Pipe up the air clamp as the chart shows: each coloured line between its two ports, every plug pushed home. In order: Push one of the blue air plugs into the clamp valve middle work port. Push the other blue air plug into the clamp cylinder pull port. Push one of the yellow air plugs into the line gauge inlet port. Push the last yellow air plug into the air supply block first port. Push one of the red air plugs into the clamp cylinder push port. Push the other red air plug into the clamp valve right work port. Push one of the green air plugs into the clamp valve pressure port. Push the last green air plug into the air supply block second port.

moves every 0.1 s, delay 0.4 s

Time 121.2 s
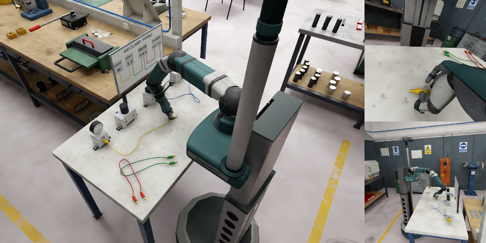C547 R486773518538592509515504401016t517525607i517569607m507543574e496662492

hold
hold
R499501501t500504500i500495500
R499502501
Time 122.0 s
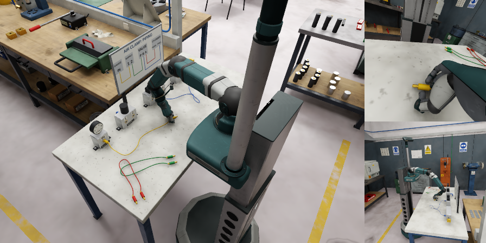C547 R486778518538592509515504401012t517528607i517566608m507543574e496667491

Rt500497500i501495501
Ri501495501
Rt500498500i501495500
Ri500495500
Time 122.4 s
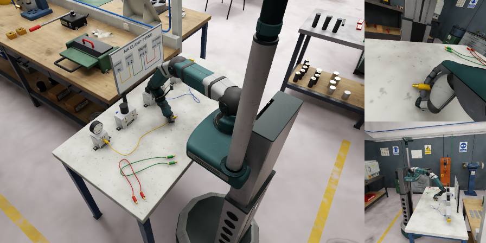C547 R486778518538592509515504401007t517530607i518560607m507543574e496667491

Rt500503499i500497498
Rt501509497i501494496m500500497
Rt501511496i502493495
Rm500500497
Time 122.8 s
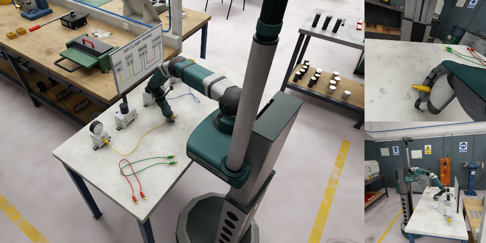C547 R486778518538592509515504401007t517527607i519554608m507543574e496667491

Rt500509496i502490495m500500497
Rm500500497
Rm500500497
R500499500t500509494i503487492m500500497
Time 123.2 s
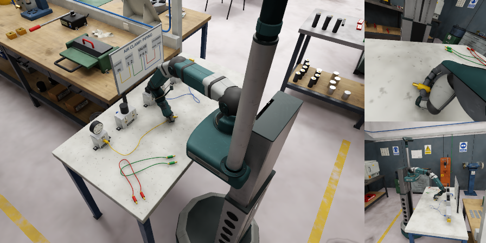C547 R486778518538592509515504401002t519532607i521555608m507543572e496667491

R499487499501501499500t500511493i503485491m500500497
R497473497504504497500m500500497
R492465494513516491500t500508495i503488493m500500497
R488465490522528486500t500510493i503486491m500500497
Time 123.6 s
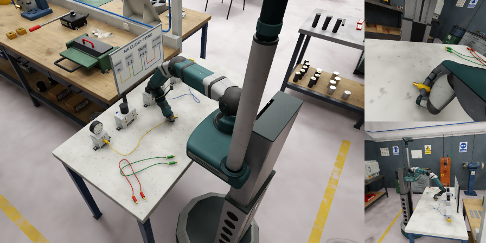C547 R486778518538592509515504401002t519533607i519555608m507544568e496667491

R484471488527536484500t500512492i504484490m500501498
R481478487528540485500t500514491i504482488
R481485487527542486500t500516489i504481486m500501499
R481489488525543488500t501518488i505479485
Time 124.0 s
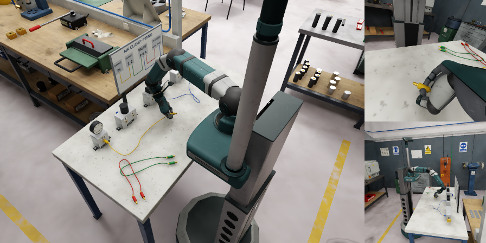C547 R483765515551584516495522403002t519533607i519555608m507544564e493651489

R482492489524545491500
R483494490524546493500
R484495491522547494500i505480485
R485496491520547496500
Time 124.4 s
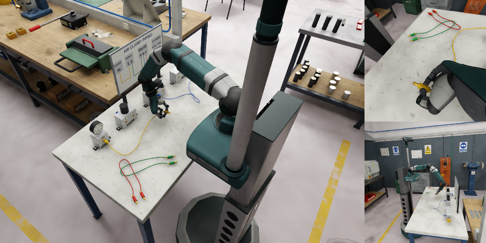C547 R475757509575565507453561436002t518533607i519555608m507545563e490641483

R486498491518548497500
R486499491517549499500
R486500491516550500500
R486500490514550502500
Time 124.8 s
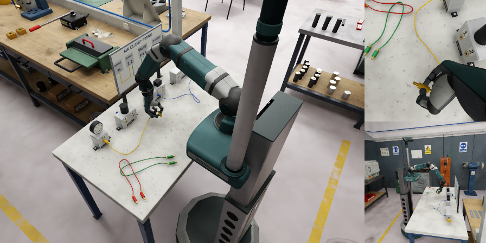C547 R468755503575561474437577499002t519533607i519555608m507545563e489634480

R486502489513550504500
R485504488512550505500
R485506487510550507500
R484508486508550508500
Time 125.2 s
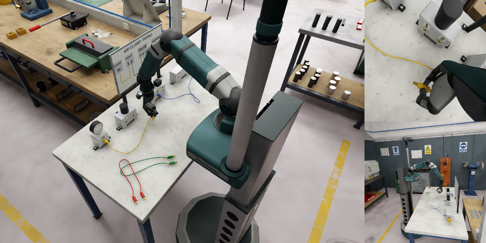C547 R460755497545570445459571557001t519533607i519555608m507545563e490626477

R482510486506551510500
R480512486504551512500
R476515488502548513500
R474517492500544514500
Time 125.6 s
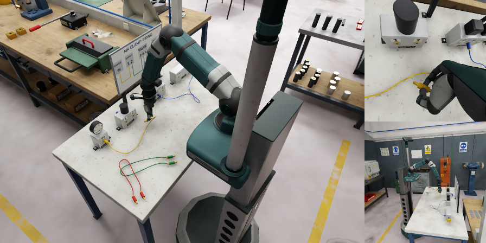C547 R452758492493581441506559581001t519533607i519555608m507545563e489621472

R474517498499532511500
R478515504499518506500
R486510505499507502500
R495504503500502501500t500517488
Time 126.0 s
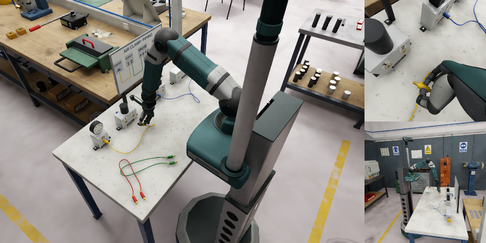C547 R440764488444576466547562563001t519533607i519555608m507545563e484624467

Rt499516489i504480486
R501499500t499512492i504484489m500501499
Rt498508494i503487492
Rt498506495i502488493
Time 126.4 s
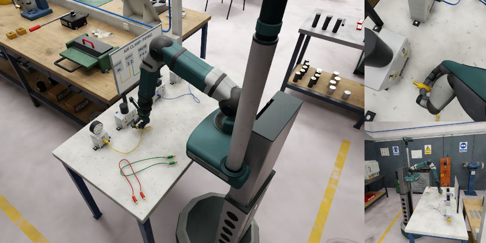C547 R433768489436572475553566554001t519533607i519555608m507545563e480630467

R496500503500499500500
R488500509501496499500
R483501513501495499500
R484501513501496499500
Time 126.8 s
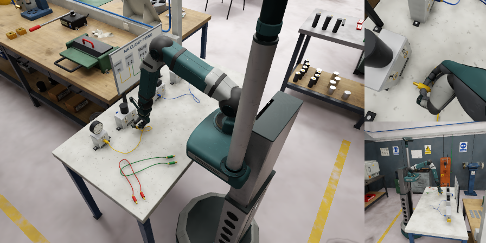C547 R433768489435572475553566554002t518533607i519555609m507546562e481629467

R488500510500497499500
R491499507
R493500505
R492500506500501500500
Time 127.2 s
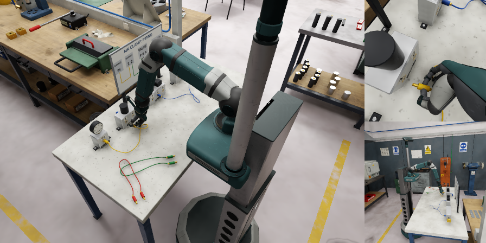C547 R428768494438573472550564558002t516533607i521555609m507546562e480633468

R494500505499502499500
R496499503t501507494m500499501
R497499502500500500500t504509494i501486491
Rt504511492i501484489
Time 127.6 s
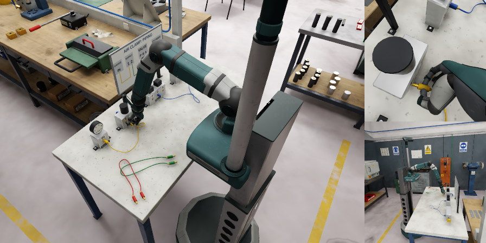C547 R424768496439574472551564558002t516533607i521555609m507546562e479635468

Rt504513491i502482487
R498500501t505515490i504480486
R500500500t505517488i505479484
R503500498501499501500
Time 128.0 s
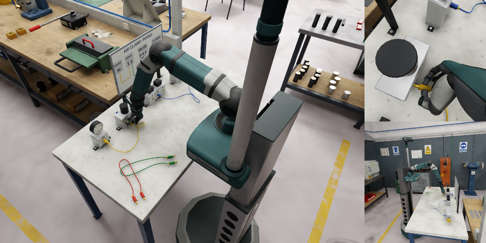C547 R424768497439574472551564557001t514533607i519555608m507545562e479635468

R506500497501498501500
R505499499t503514491i504482488
R501498503500500500500t502510494i503486491m500501499
R497499505499501499500t502505496i502489494
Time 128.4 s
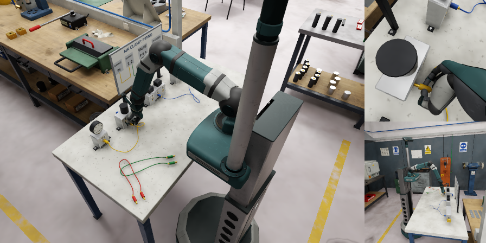C547 R424768496439574472551564558001t516534607i519555608m507545563e479635468

R495500505499502499500i503488493
hold
Rt502508494i501486491m500499501
Rt503510493i504484490
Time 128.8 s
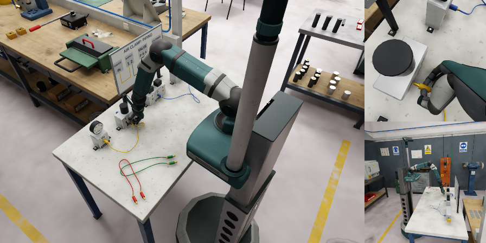C547 R425768497439574472550564558002t517533607i520555609m507546562e480634469

Rt503513492i504483488
R499500500t504516490i505480486
R503500498501499501500t504517489i505479484
R504500496501498501500
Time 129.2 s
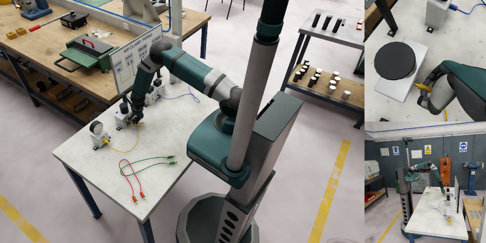C547 R424768497439574472551564557002t516533607i519555609m507545562e480635469

R502499496t502514491i504482487
R498498498t501510494i503486491m500501499
R495499503499501499500t501506496i503488493
R494500504499502499500
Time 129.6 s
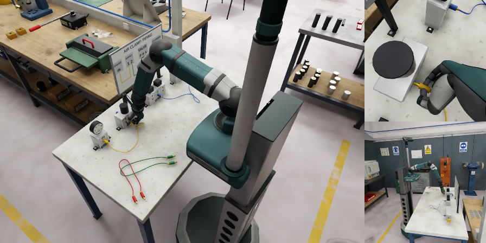C547 R425768497438574472550564558001t517533607i519555608m507545563e480634469

hold
R497499502500500500500t502508494i503486491m500499501
Rt502511493i504484489
Rt502513492i504483488
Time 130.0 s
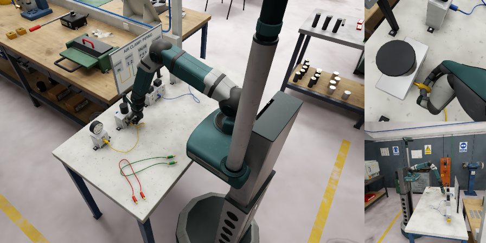C547 R424768497439574472551564557002t517533607i518555609m507546562e480634469

R498500501t503516490i505480485
R498501500501499501500t503517489i505479484
R500502498501498501500
R503502496
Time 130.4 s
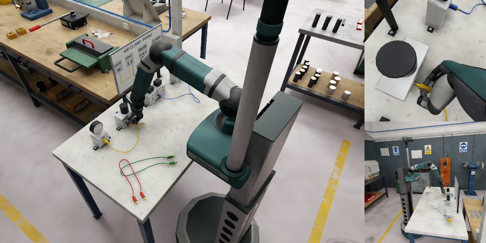C547 R424768497439574472551564557002t517533607i519555609m507545563e480634468

R508501494t502516490i504481486
R512499491t502512492i504484489m500501499
R514499490t501508495i503487492
R515500490t501506496i502488493
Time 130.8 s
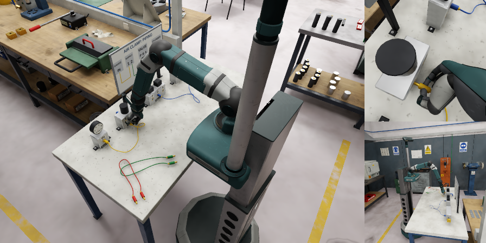C547 R424768496439574472550564559001t517533607i519555609m507545563e480634468

R512500492
R506500495
hold
hold
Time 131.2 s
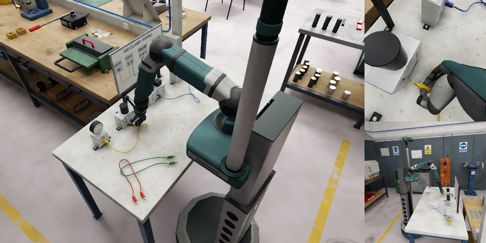C547 R430768492439574472550564559002t518533607i519555609m507546562e480631468

hold
R490500508498502498500
R482500514496503496500
R483500513497502496500
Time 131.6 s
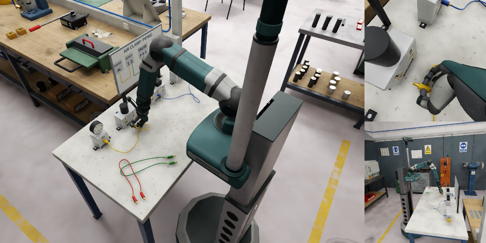C547 R431768491439574472550564559002t518533607i521555609m507546562e480631467

R489500508t501509494i501486490m500499501
R492499506t501511493i501484489
R493499505500501500500t501507495i501488492
R495500504t501506495
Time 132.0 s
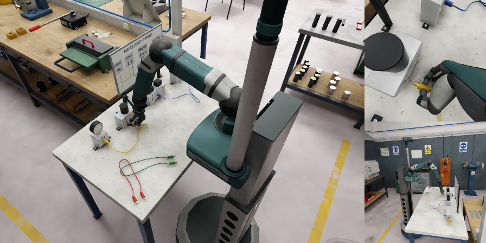C547 R426769495441575471554564555002t518533607i521555609m507546562e480634468

R498500502
Rt502508494i503486491
Rt502511493i503485489
R499500501500501500500t502514491i504482487
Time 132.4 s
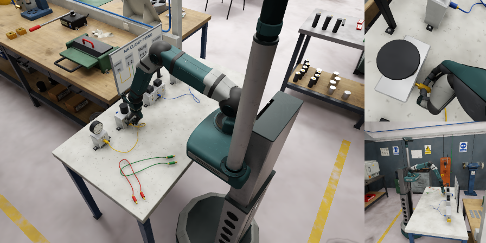C547 R423768497441575471555564554002t517533607i519555609m507545563e479636468

R497500502498503498500t503516490i505480485
R495500504497504497500t503518489i504479484
R494500505497505497500
R493500505498504497500
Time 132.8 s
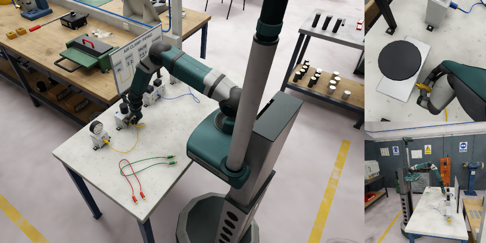C547 R423768497441575471555564554002t517533607i519555609m507545563e479636468

R493499506499503498500
R492500506499502499500
hold
R493499505
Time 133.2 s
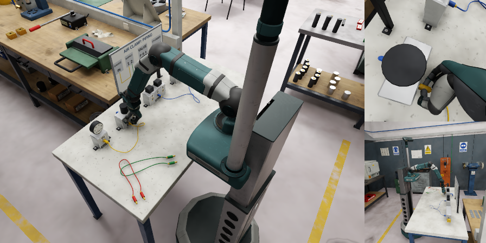C547 R422768498443577471561563548001t515533607i519555609m507545563e479638469

hold
hold
hold
R499499501t504509495i502489493
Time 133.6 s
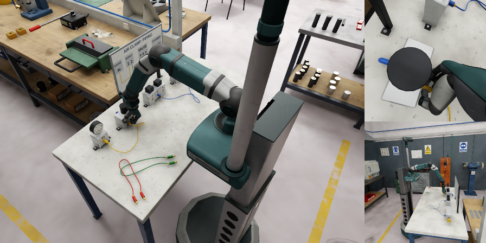C547 R421768499443577472562563546001t514534607i519555609m507545563e478639469

R502499499t500500499i500499500
R502499499t500498500i500502500
R504498498t500496500i500504500
R511491491500499500500t500491499i499512499m500499503
R518484480501497500500t501491499i498512498m500499507
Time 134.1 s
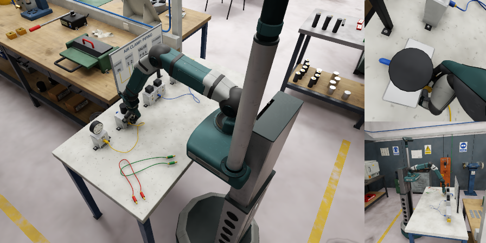C547 R421768499443577472562563546001t514533607i519555609m507545563e479638469

R524483463502489501500t503497500i499508499m500499508
R526486448503480502500t503502500i500501499m500499507
R525490440504474503500i500498500m499500505
R524493436505469503500
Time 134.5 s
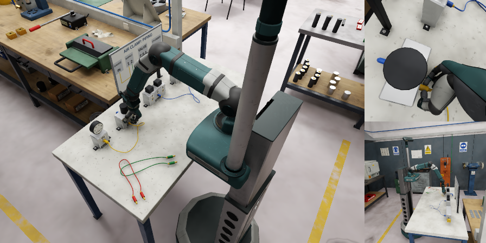C547 R424766496443577472562563547012t514527607i518563609m507544564e480632467

R522495433506465503500
R520496432507462504500m500500501
R518498431508459504500
R517498431509457504500
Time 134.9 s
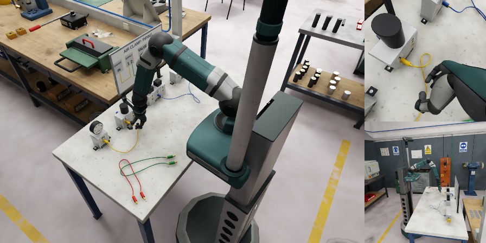C547 R435760474451577459542562566013t517527606i518567607m506543573e480619457

R517498429510454505500
R516499427510452506500
R515500426511451507500
R516500425511450508500
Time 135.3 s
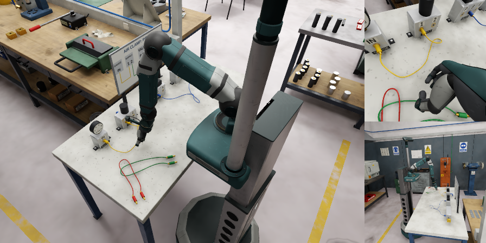C547 R445759445474580446494554584012t517527606i517566608m506543574e478615443

R517500425511449508500
R517501424511450509500
R517501423510450510500
R518501422510451511500
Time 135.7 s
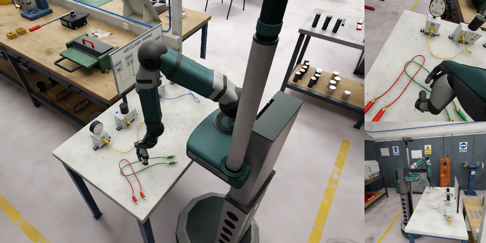C547 R453759417504588452434538565012t517527606i517566608m506543574e475615422

R520502422509453511500
R521502422507455511500
R522502424506459511500
R521503426505463510500
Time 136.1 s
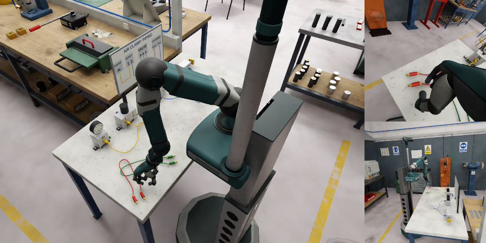C547 R461759388518596478402520506012t517527606i517566608m506543574e479616398

R519503434503470508500
R516502446502478506500
R510501468500488503500
R505500487499496501500
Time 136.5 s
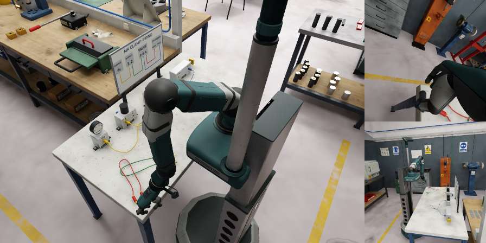C547 R469760359510600499415508447012t517527606i517566608m506543574e490618377

hold
R501500498
B500500499
B504500491
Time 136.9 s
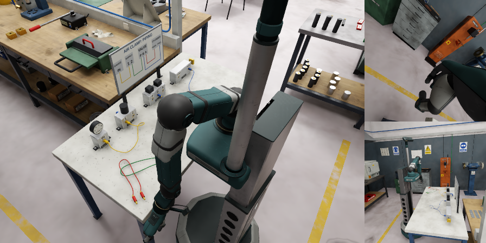C547 R473761341501600504432504426012t517527606i517566608m506543574e496619369

B510500475
R499500502 B516499457
B521499443
R499500501 B525499436
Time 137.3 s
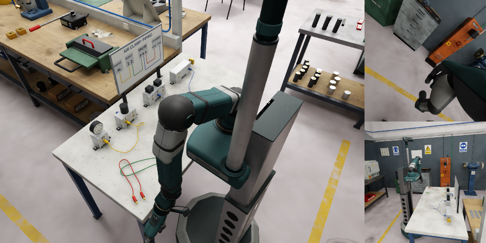C547 R474761341501600503432503427012t517527606i517566608m506543574e495619370

R500500500500500500500 B527498433
R500500501 B526498433
B523499442
B518499455
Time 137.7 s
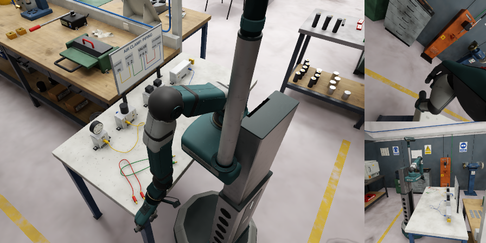C547 R459761358502600503423503436012t517527606i517566608m506543574e483619386

B512500469
R501499499
R501499498
R501500498
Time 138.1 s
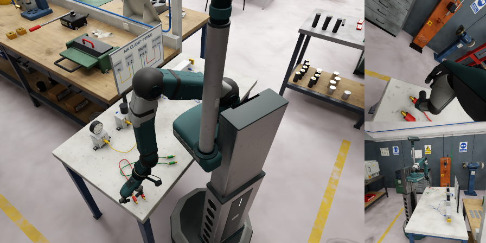C547 R443761385503600503413503451012t517527606i517566608m506543574e472620407

hold
hold
hold
hold
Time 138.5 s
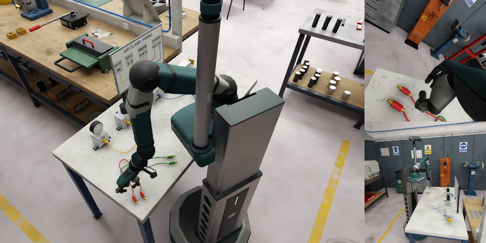C547 R441761390503600503411503455012t517527606i517566608m506543574e471619409

R501510496500499500500
R502520493
R502526492500498500500
R502526493
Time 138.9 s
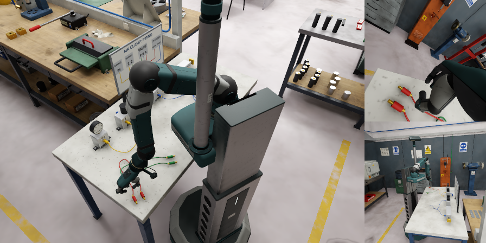C547 R441761390503600503411503455012t517527606i517566608m506543574e471620409

R503524497
R504520500
R505514502
R504509502500500500500
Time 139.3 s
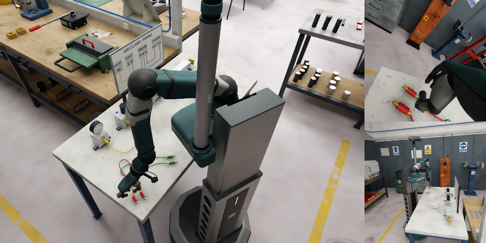C547 R441769387503600503412504453012t517527606i517566608m506543574e468629405

R503504501
hold
Rt501500500
hold
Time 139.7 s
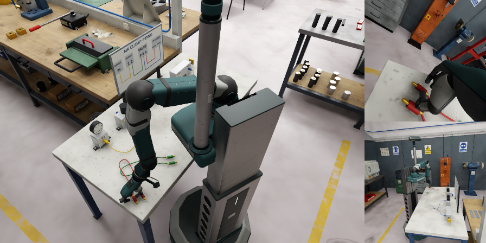C547 R443777387503600502412504452013t517527606i517566608m506543574e467635404

hold
R503505500t501505500i500495500
R504507499500499501500
Ri501495500
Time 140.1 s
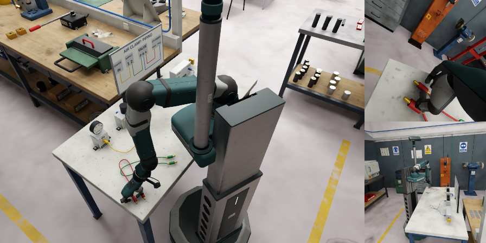C547 R443777388503600503412504452012t517528606i517566608m506543574e467635404

R502507500i500495500
Rt503503500i501495500
Rt503503500i501495500
Rt503498500i501495500
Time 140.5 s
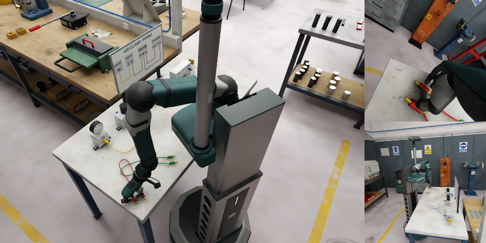C547 R444777387504600503413505451008t515530606i518563608m506543574e467635404

Ri500495500
Rt503506498i501493496m500500499
R503506502t504515494i502488491m500500497
Rt505522489i504483486
